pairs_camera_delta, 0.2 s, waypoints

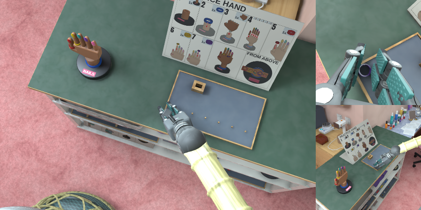R 33 23 1343, -30 -39 87, 89 -44 11, 23. Camera 1343, 0 -27 -96

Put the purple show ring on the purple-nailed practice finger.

position x=-7 y=-12 z=-22 rotation rx=+0.1 ry=+0.1 rz=-1.3 grip=-4
